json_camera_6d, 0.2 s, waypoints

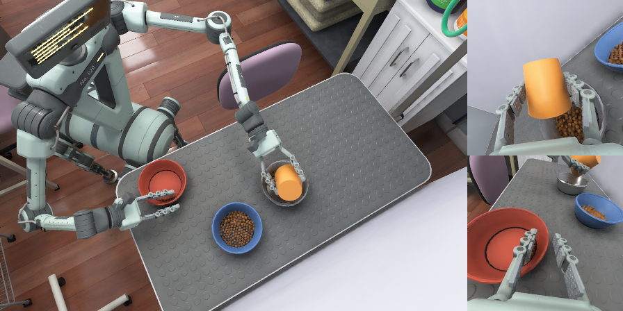R -199 143 912, 77 -15 62, 40 87 -29, 36. L 163 82 863, 50 86 -7, -80 50 33, 73. Camera 1779, 1 -38 -93
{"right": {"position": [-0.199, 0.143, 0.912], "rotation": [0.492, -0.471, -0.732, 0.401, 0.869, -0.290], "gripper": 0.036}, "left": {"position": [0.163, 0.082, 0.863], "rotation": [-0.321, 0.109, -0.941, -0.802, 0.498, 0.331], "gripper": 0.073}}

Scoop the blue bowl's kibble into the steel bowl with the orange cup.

{"right": {"position": [-0.197, 0.137, 0.894], "rotation": [0.492, -0.472, -0.732, 0.401, 0.869, -0.290], "gripper": 0.036}, "left": {"position": [0.163, 0.082, 0.863], "rotation": [-0.320, 0.109, -0.941, -0.802, 0.498, 0.331], "gripper": 0.067}}
